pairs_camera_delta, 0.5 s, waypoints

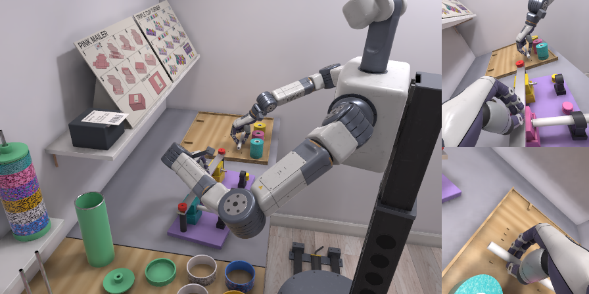R 89 -27 1656, -2 87 50, -98 -10 15, 10, tips 15 34 124, 23 59 125, 6 59 125, -10 41 57, -22 41 52. L -58 100 1299, 32 72 61, -1 65 -76, 3, tips 16 -38 124, 24 -56 126, 6 -56 125, -10 -41 66, -21 -39 59. Base. Camera 861, 1 -87 -50

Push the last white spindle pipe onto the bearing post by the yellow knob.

R: position x=+13 y=-36 z=-78 rotation rx=+0.1 ry=-9.5 rz=-5.9 grip=-10 thumb thumb_x=+2 thumb_y=+18 thumb_z=-7 index index_x=-1 index_y=-10 index_z=-4 middle middle_x=+0 middle_y=-9 middle_z=-4 ring ring_x=+0 ring_y=+1 ring_z=-1 little little_x=+0 little_y=+1 little_z=-1 | L: position x=+1 y=+17 z=+6 rotation rx=-0.8 ry=+0.4 rz=-0.4 grip=+15 thumb thumb_x=-8 thumb_y=+13 thumb_z=+2 index index_x=+0 index_y=+0 index_z=+0 middle middle_x=+0 middle_y=-4 middle_z=+3 ring ring_x=+0 ring_y=+0 ring_z=+0 little little_x=+1 little_y=+0 little_z=+0 | base forward=+0 left=+0 turn_left=+0.0
